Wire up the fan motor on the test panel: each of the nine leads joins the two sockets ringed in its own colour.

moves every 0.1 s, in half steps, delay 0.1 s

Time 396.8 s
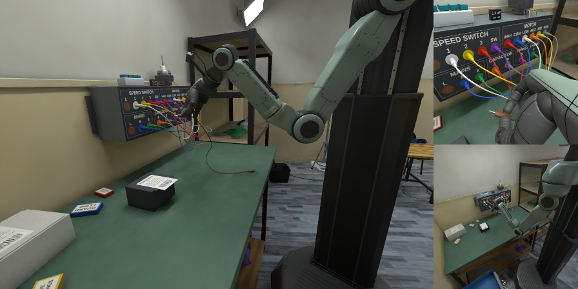C516 R465523430449584481480510597000t523542628i525566630m508554576r487552567e569530409

R435448463498552509500
R443448466500548507500
R453452469501542506500
R467460475502532504500
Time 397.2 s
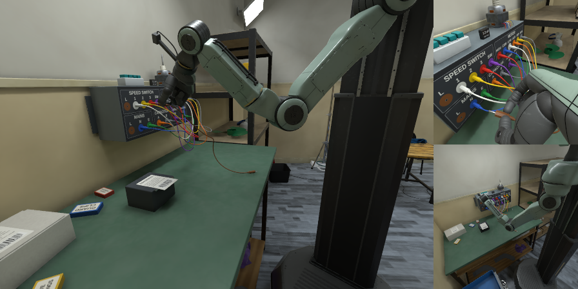C516 R450511423440580502519511598000t523542628i525566630m508554576r487552567e550516399

R477470480503524502500
R490484490
R497494498500502500500t500507497i502492496
Rt499506498i501493497
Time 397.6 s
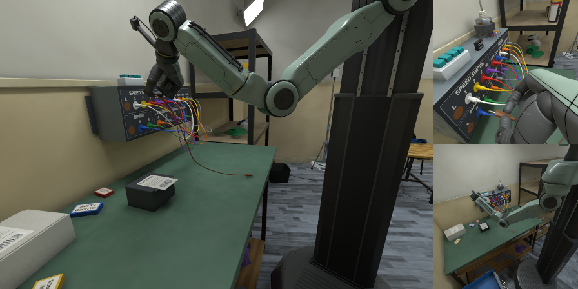C516 R445505419440579515536510593000t523542628i525566630m508554576r487552567e541507393

Rt499504499i501495498m500500499
hold
Rt500505498
R500502500
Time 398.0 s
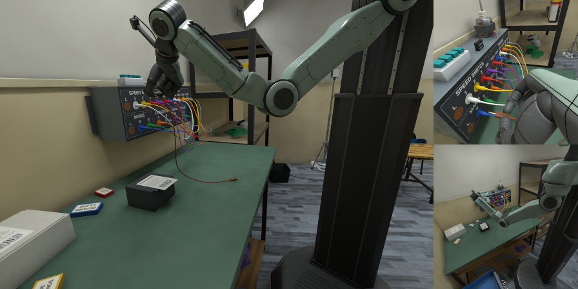C516 R445504419440579514536510593000t522541629i525566631m508554575r487552567e541506394

hold
R500502500
hold
hold
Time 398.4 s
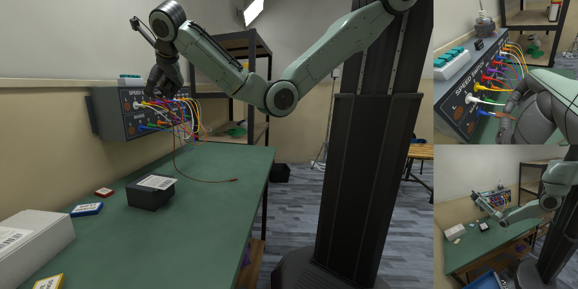C516 R445505419440579514536510593000t522541629i525566631m508554575r487552567e541507394

hold
R500502500
R500512500e500512500
R500528500e498528499
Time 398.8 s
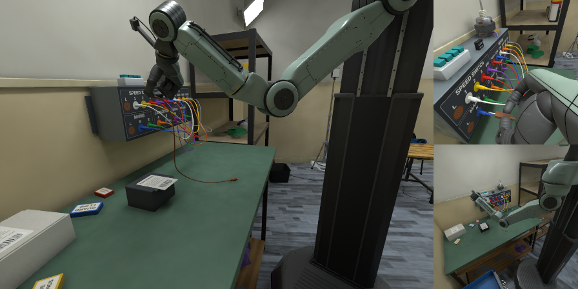C516 R445505419440579514536510593000t522541629i525566631m508554575r487552567e541507394

R500540500e500540500
R500550500e502544501
R500548500e503544500
R502542501e500540500
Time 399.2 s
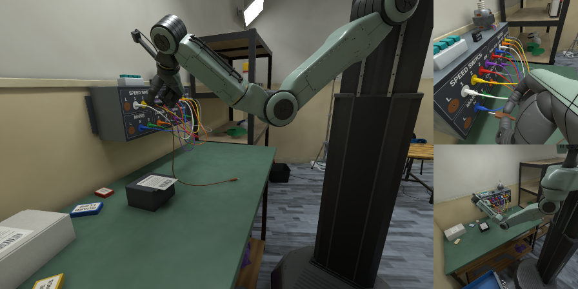C516 R445514419441579514536510593000t522541629i525566631m508554575r487552567e542515394

R503536500e498538499
R501538498e498538499
R500540500e498538499
R500538500e498538499
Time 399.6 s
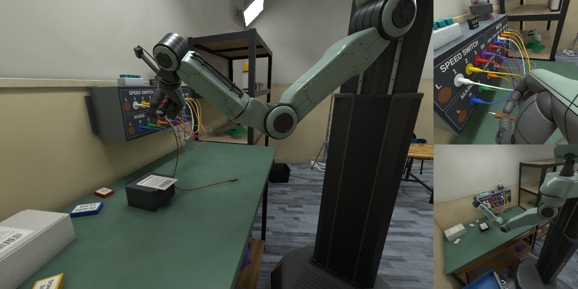C516 R445523419440579514536510593000t522541629i525566631m508554575r487552567e542524394

R500538500e497538500
R500532500e496536499
R500522500e494530498
hold
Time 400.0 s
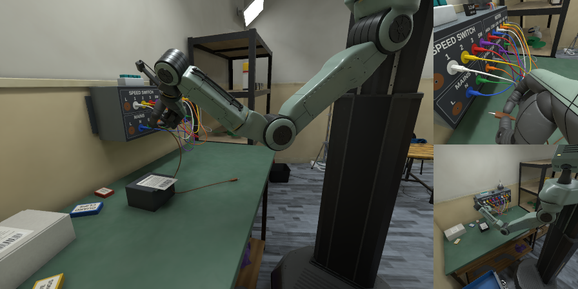C516 R445531419440579514536510593000t522541629i525566631m508554575r487552567e542532394

hold
hold
hold
hold
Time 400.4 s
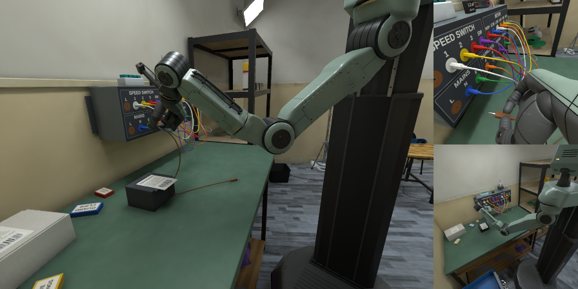C516 R445532419440579514536510593000t522541629i525566631m508554575r487552567e541534394

R487510500498504496500
R472518501498508493500
R460524503497508490500t501505498i501494497m500500501
R452526506496508489500t501507497i501493496
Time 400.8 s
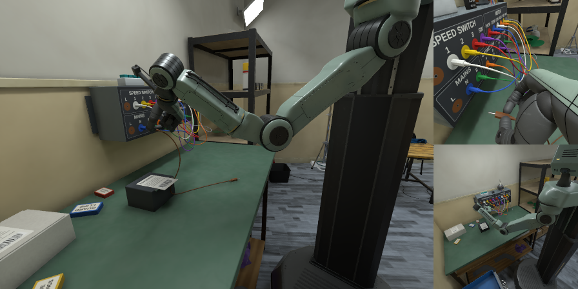C516 R442534419443581515539510591000t522541629i525566631m508554575r487552567e538531394

R454512520494508491500i501492496
R459498531493508492500t502509496i502492495
R465494529495504494500t502510495i502491494
R471498518t501511495i502490494
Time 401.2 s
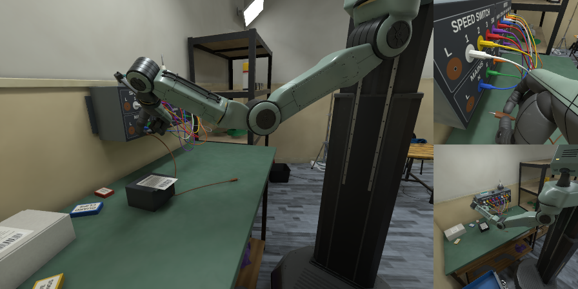C516 R432538423450585516546510588000t522542629i525566631m508554576r487552567e529518396

R484500508
R494500501t501509496i502491495
Rt500509496i501492496
Rt500505498i501495498m500500499
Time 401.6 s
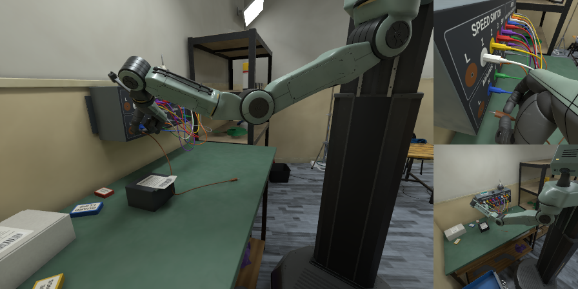C516 R428538426452586515546510588000t523542629i525566631m508554576r487552567e526512397

hold
R493498502
R486498505i501494497
R486498505
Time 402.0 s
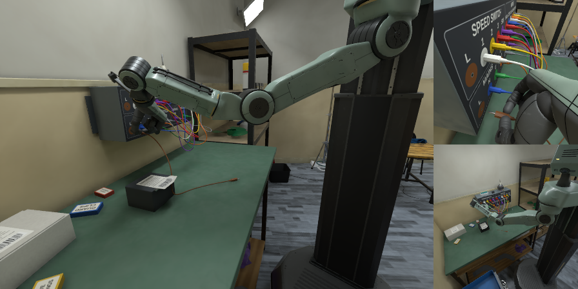C516 R427538426452586515546510588000t522542629i525566631m508554575r487552567e526512397

R489498504
R493498502499502502500
R496500502
R496498502
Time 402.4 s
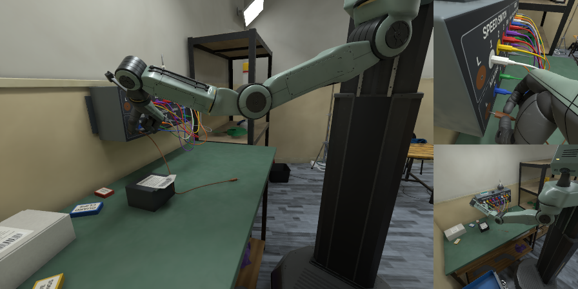C516 R425537427451586515547511588000t522542629i525566631m508554575r487552567e524508398

R495494504
R496494502
R496494502
Rt500507497i501493497m500500501
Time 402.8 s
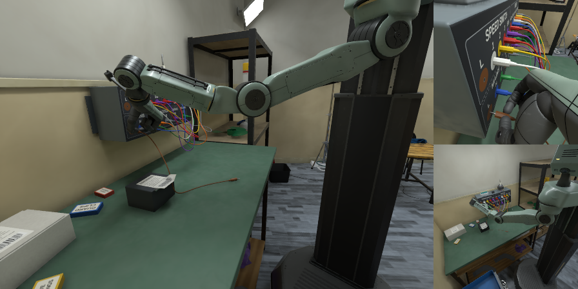C516 R424537427451586515547511588000t522542629i525566631m508554575r487552567e524507398

R499498502t501508496i502492496
Rt501509496i502491495
Rt501510495i502490494
Rt502511495i502489494
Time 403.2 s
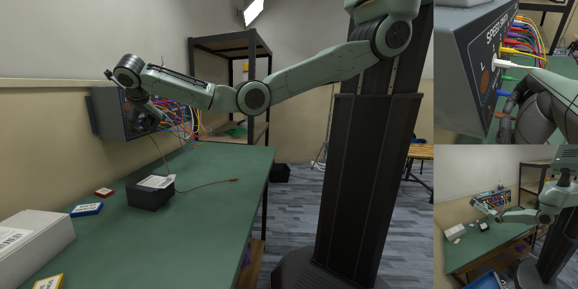C516 R424536427451586515547511588000t522542629i525566632m508554576r487552567e524506398

Rt502512494i502488493
Rt502517491i503484490
Rt503521488i504480486
R499500502t503520489i504481487
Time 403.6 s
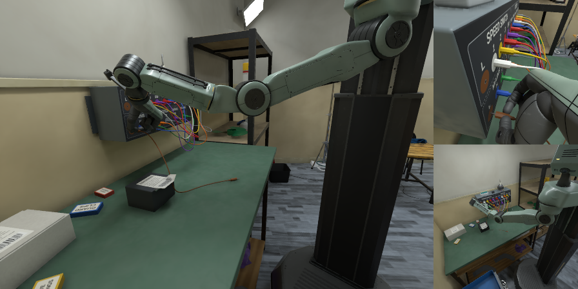C516 R424536427451586515547511588000t522542629i525566632m508554576r487552567e524506398

Rt502516492i503484490m500500499r499500499
R495500504t502515493i503486492
R492500504t502517491i503483489
R489498504t503520489i504481487
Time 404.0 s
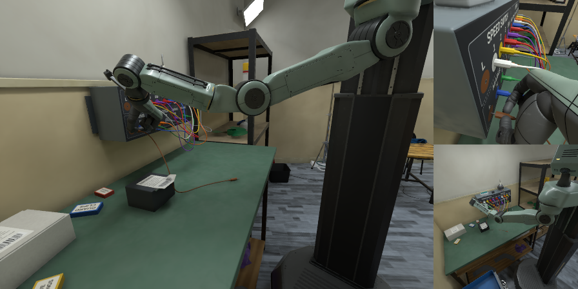C516 R423536427451586515547511588000t522543629i525566632m508554575r486552567e523505398

R491500506t504522487i505478485r500500501
R488498506t504524485i505476483
R485500506t505526484i506475482
R485500506
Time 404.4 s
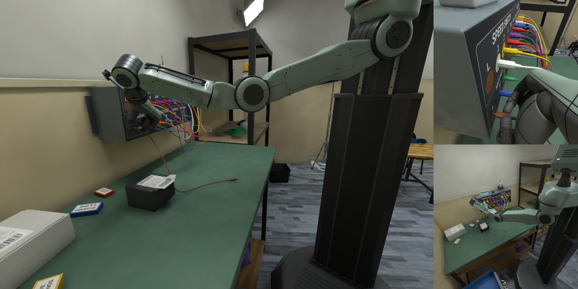C516 R422536428451586515547511588000t521543629i524567632m508554575r486552567e522503398

R484500508t506525485
R485500506
R484500508
hold
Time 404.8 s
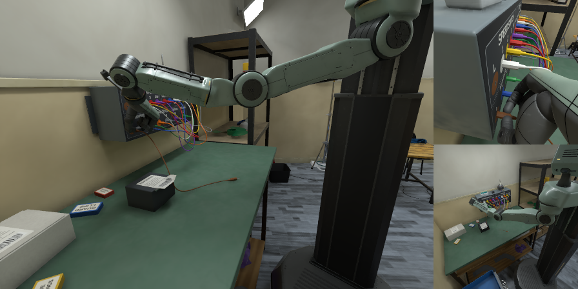C516 R421536428452586515547511588000t520544628i524567632m508554575r486552568e521500399

hold
R491502506500498500500
R498502503
R503502500
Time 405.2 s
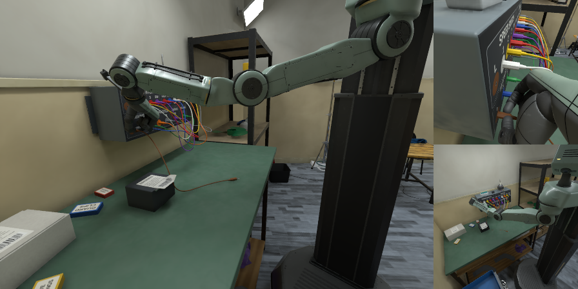C516 R421536429451586515547511588000t519544628i524567632m508554575r486552568e521500399

R507502498
hold
R506500499
R504500498
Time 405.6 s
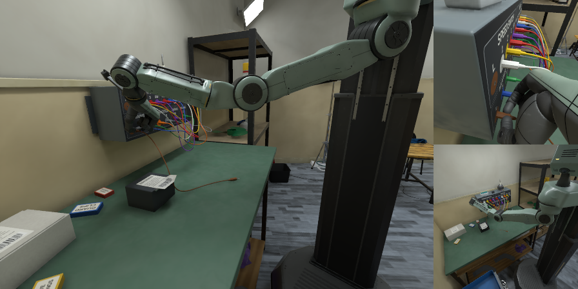C516 R421536428451586515546511588000t520543629i524566632m508554575r486552568e522502399

hold
R504500498
Rt504520489i504480487
R503500500t501507497i501493496
R501500498t500499500i499500500
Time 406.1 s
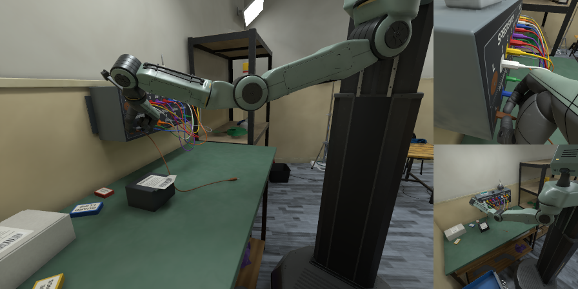C516 R421536428451586515546511588000t520543629i525566632m508554575r486552568e522502398

R500500500i500501500
R502498497
R511486486504502501500
R521470469510504503500t500498500i500502500
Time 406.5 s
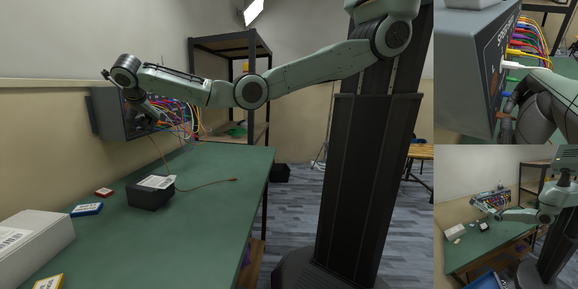C516 R421536428451586515546511588000t520542629i524568633m508554575r486552568e522502398

R530460447516506505500t500495500i499505499m500499502r500499502
R534460438519506505500t501492500i498509497m500498508r500498506
R525482477507502500500t502490502i499511498m500498509
R512506524491498498500t502490501i499510499m500498509r501499506
